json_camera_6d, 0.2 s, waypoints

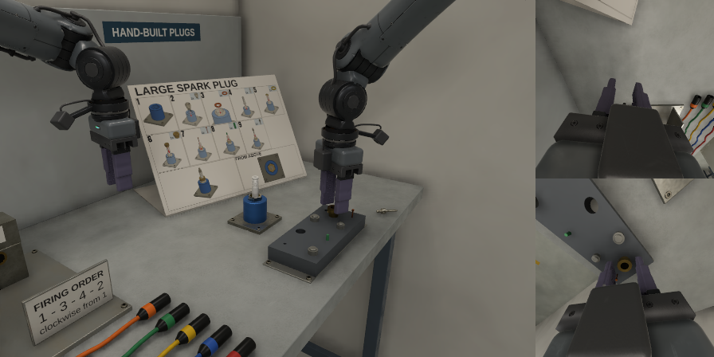R 135 48 792, -1 94 35, -43 -32 84, 39. L -284 4 748, -1 93 36, 69 27 -68, 33. Base. Camera 387, 1 -93 -36
{"right": {"position": [0.135, 0.048, 0.792], "rotation": [-0.902, 0.144, -0.408, -0.432, -0.324, 0.842], "gripper": 0.039}, "left": {"position": [-0.284, 0.004, 0.748], "rotation": [0.727, -0.240, 0.644, 0.687, 0.266, -0.677], "gripper": 0.033}, "base": [0.000, 0.000, 0.000]}

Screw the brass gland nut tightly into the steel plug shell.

{"right": {"position": [0.135, 0.055, 0.794], "rotation": [-0.902, 0.144, -0.408, -0.432, -0.324, 0.841], "gripper": 0.039}, "left": {"position": [-0.284, 0.004, 0.748], "rotation": [0.727, -0.240, 0.644, 0.687, 0.265, -0.677], "gripper": 0.033}, "base": [0.000, 0.000, 0.000]}
